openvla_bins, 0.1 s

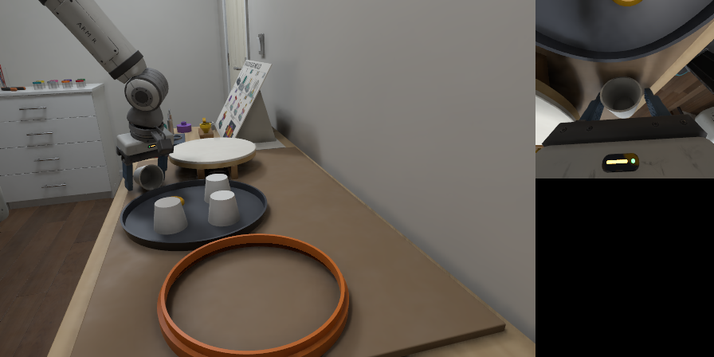R -287 3 804, -22 80 56, -70 27 -66, 70. Camera 316, -3 -93 -36

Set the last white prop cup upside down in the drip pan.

128 128 128 117 132 118 162
